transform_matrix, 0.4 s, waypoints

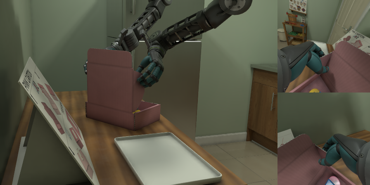R 199 -85 186, 39 64 -67, 85 -53 0, 29, tips 15 24 125, 21 65 124, 4 70 126, -13 71 122. L 87 101 183, 73 10 -67, 14 -99 0, 31, tips 15 -23 124, 21 -68 125, 4 -70 125, -12 -71 121. Base. Camera 457 1029 365, -36 -90 -23, -93 37 2
right matrix: 0.355 0.850 0.390 0.199 0.565 -0.527 0.635 -0.085 0.745 -0.005 -0.667 0.186; gripper: 0.029; thumb: 0.015 0.024 0.125; index: 0.021 0.065 0.124; middle: 0.004 0.070 0.126; ring: -0.013 0.071 0.122
left matrix: 0.667 0.137 0.733 0.087 0.093 -0.991 0.100 0.101 0.740 0.001 -0.673 0.183; gripper: 0.031; thumb: 0.015 -0.023 0.124; index: 0.021 -0.068 0.125; middle: 0.004 -0.070 0.125; ring: -0.012 -0.071 0.121
base: 0.000 0.000 0.000

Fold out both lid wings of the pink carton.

right matrix: 0.303 0.881 0.365 0.186 0.601 -0.473 0.644 -0.133 0.739 0.024 -0.673 0.189; gripper: 0.028; thumb: 0.015 0.025 0.125; index: 0.021 0.068 0.125; middle: 0.004 0.069 0.126; ring: -0.013 0.070 0.122
left matrix: 0.693 0.085 0.716 0.052 0.021 -0.995 0.098 0.105 0.721 -0.053 -0.691 0.198; gripper: 0.032; index: 0.021 -0.071 0.125
